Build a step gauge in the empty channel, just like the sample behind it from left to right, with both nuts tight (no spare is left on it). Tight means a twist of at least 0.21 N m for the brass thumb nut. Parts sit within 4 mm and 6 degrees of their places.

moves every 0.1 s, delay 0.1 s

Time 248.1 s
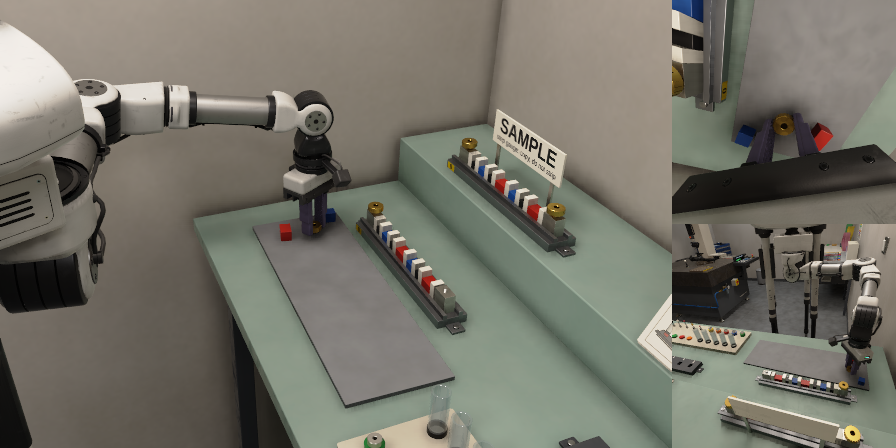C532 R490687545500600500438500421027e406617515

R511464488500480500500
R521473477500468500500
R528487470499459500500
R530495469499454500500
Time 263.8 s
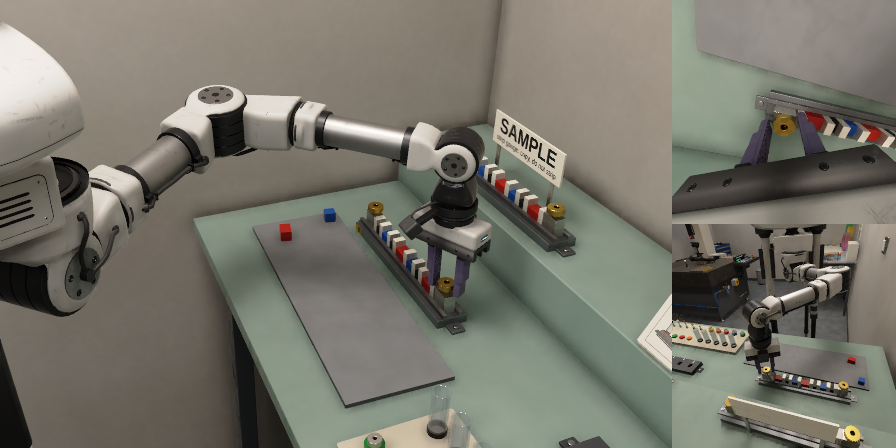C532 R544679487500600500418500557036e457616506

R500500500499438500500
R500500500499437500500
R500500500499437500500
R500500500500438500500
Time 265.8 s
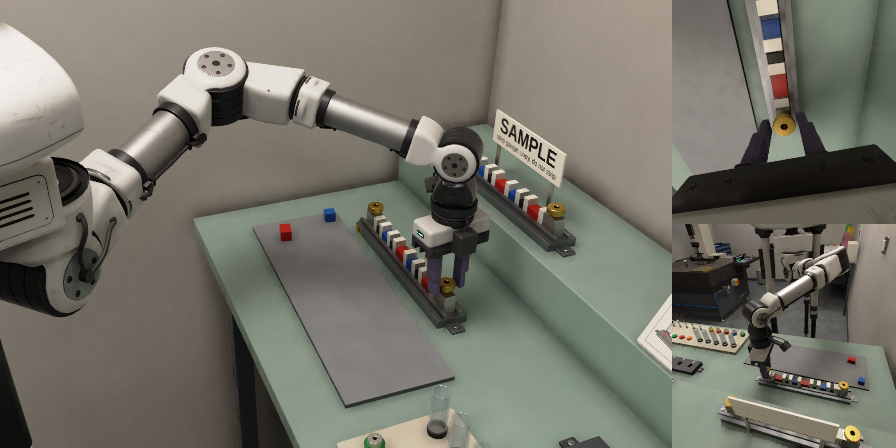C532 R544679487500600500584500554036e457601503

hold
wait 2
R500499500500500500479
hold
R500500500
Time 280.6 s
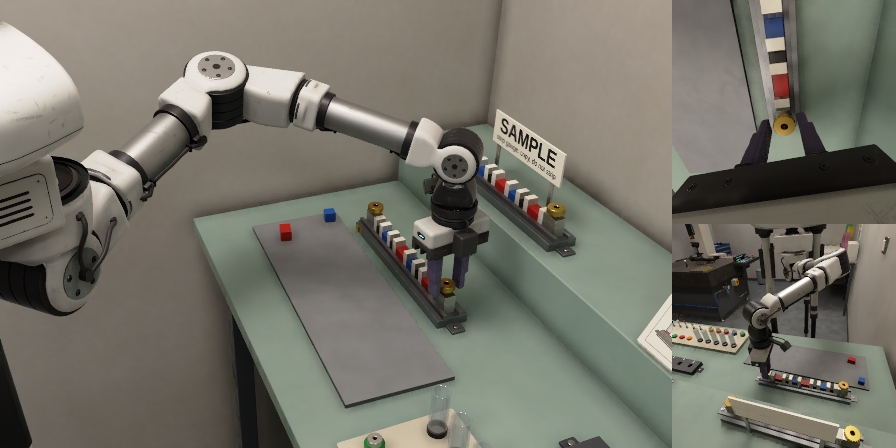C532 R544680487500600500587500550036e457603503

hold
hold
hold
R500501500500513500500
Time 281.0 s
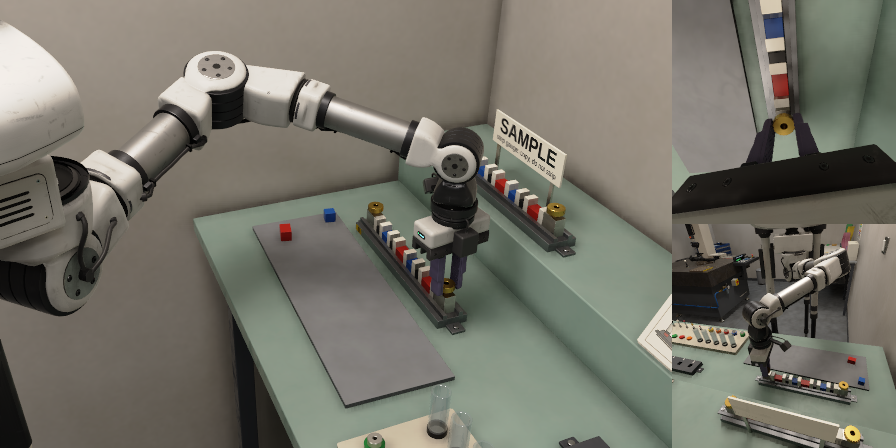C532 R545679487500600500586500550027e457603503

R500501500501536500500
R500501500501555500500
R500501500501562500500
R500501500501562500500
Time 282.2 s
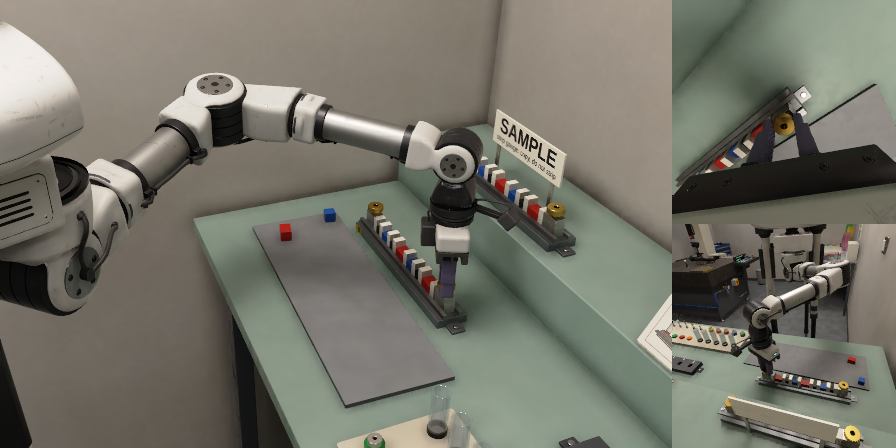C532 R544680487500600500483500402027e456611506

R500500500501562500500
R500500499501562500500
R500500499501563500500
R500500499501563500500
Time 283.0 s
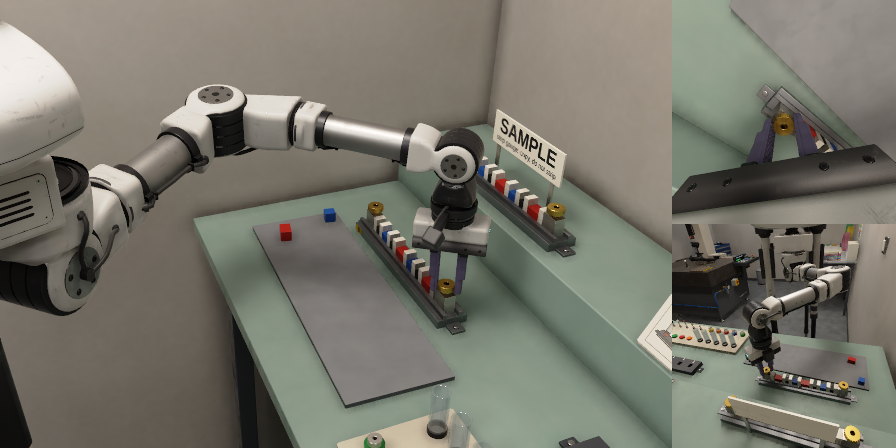C532 R545680487500600500406500534027e456616507

R499500499500526500500
hold
hold
hold
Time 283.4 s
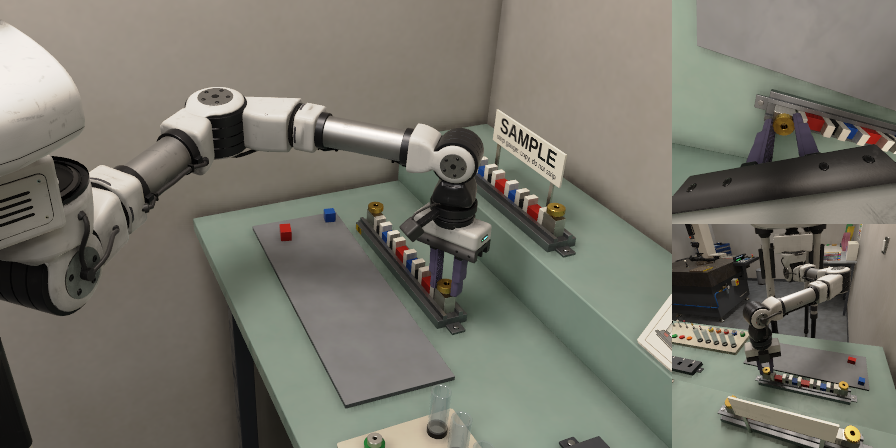C532 R545680487500600500422500563027e456617507

R500500499500524500500
R500500499501547500500
R499500499501560500500
R500500500501557500500
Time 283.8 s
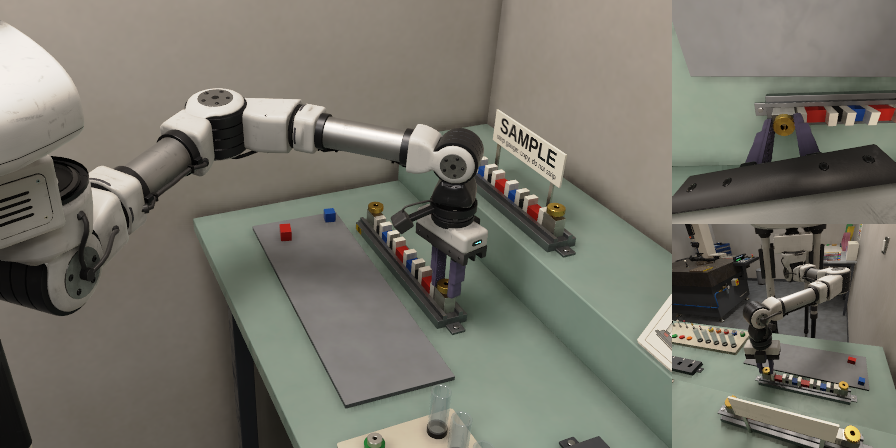C532 R544680487500600500453500588028e456617507

R501500500500538500500
hold
hold
hold
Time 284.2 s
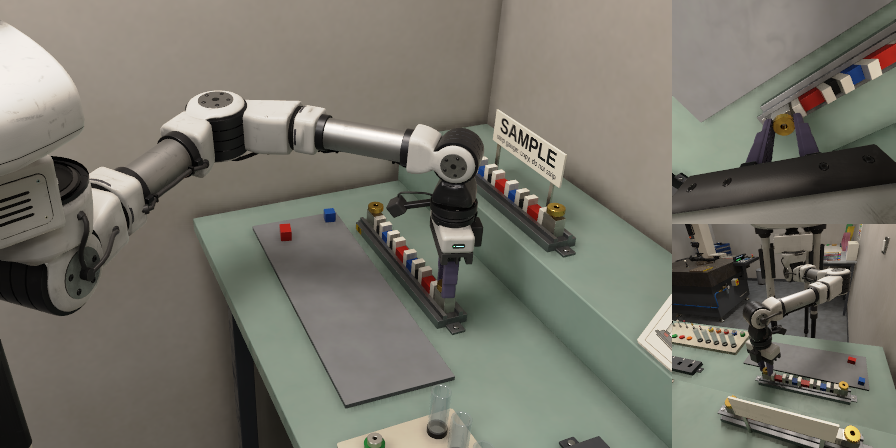C532 R545680487500600500495500600027e456618507

hold
R500500500500501500518
hold
hold
R500500500500500500500
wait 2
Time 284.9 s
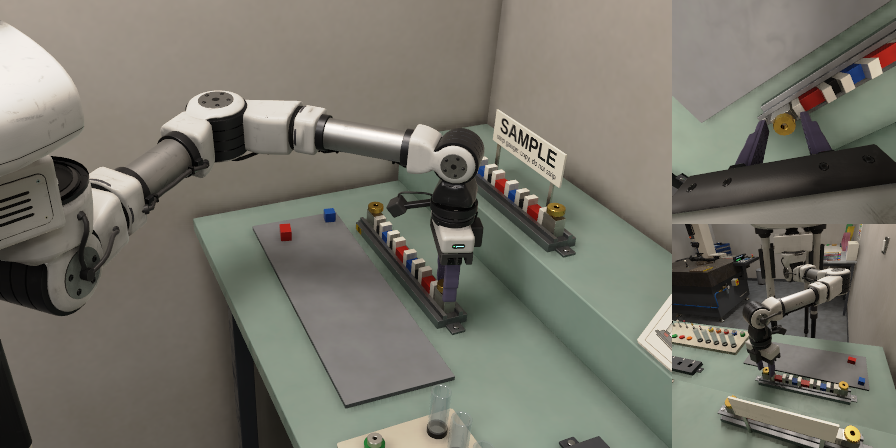C532 R545680487500600500495500600045e456618507

R500499500
R500494500
R499485500
R497470499
R493457497
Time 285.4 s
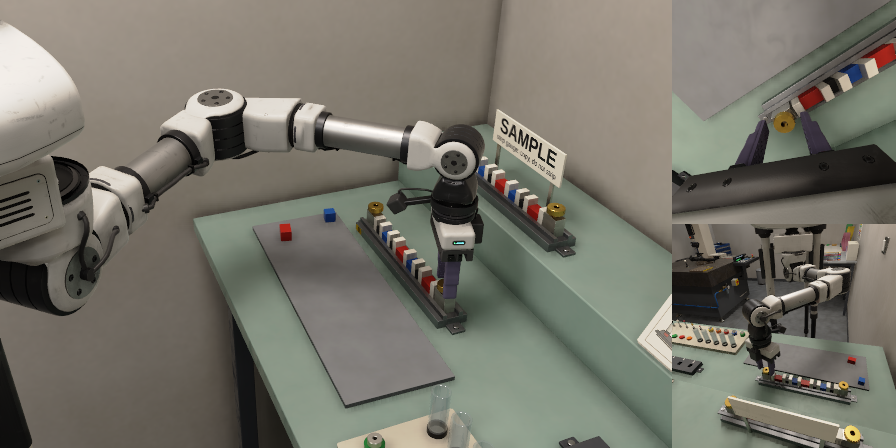C532 R544677487500600500495500600045e456617507

R481452492
R469454487
R460462484
R458471482
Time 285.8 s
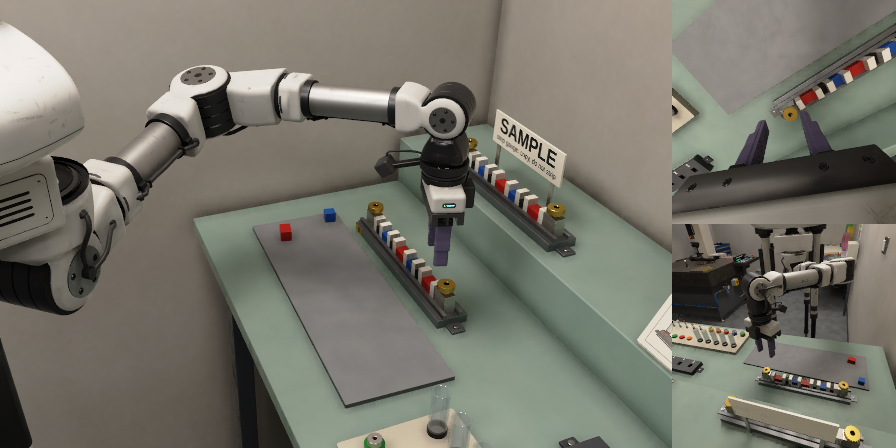C532 R538659484501600500495500600045e451608508

R462479484
R469484487
R478490491
R486494495
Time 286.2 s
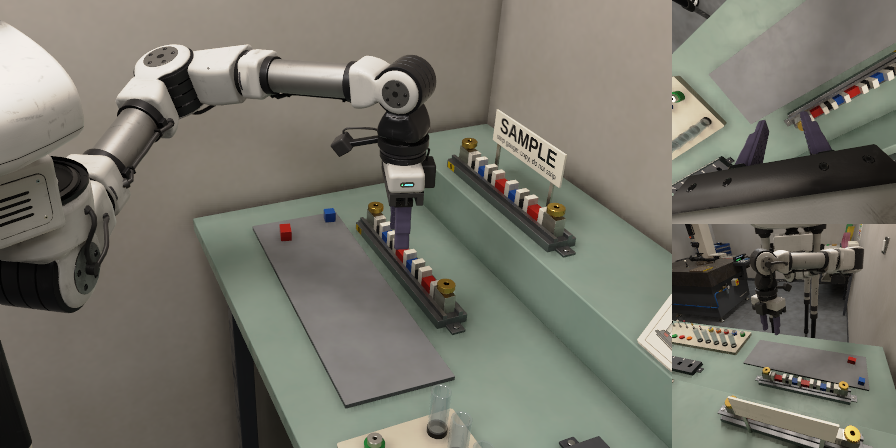C532 R523649478501600500495500600045e439602510

R494497497
R498499499
hold
hold
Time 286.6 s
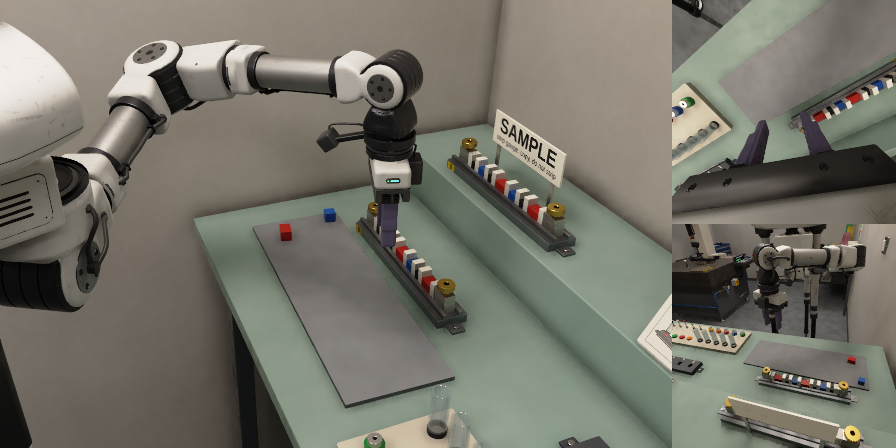C532 R519647476501600500495500600045e436601511

hold
hold
hold
hold
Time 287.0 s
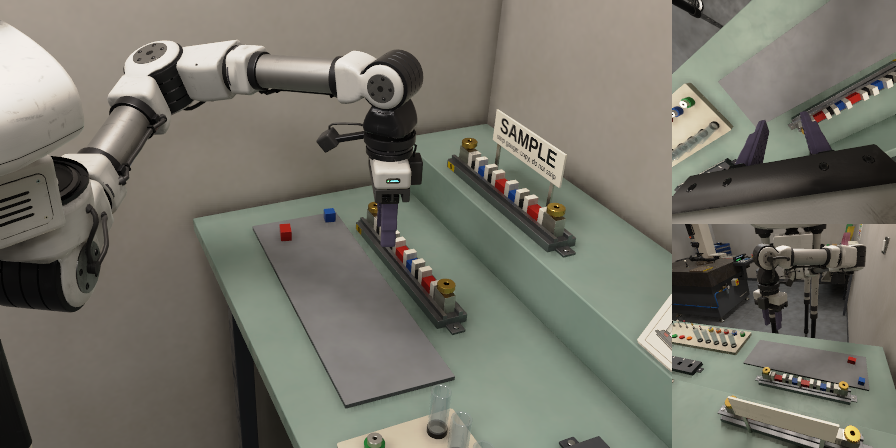C532 R519647476500600500495500600045e436601511

hold
hold
hold
hold
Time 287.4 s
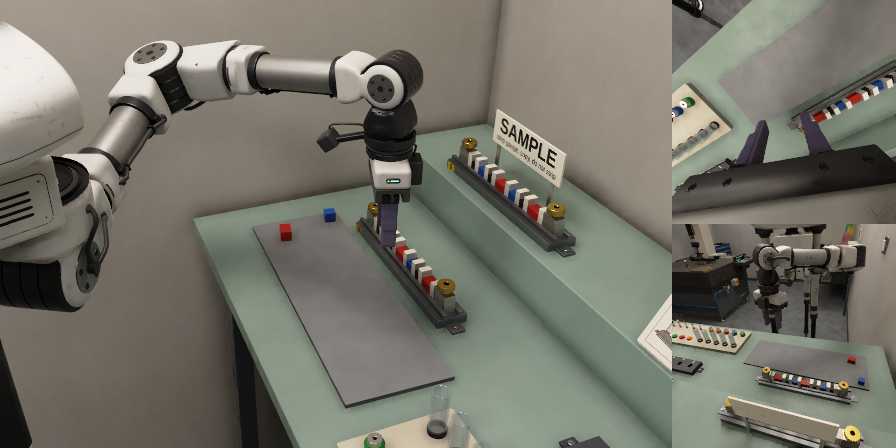C532 R519647476500600500495500600045e436601511

done
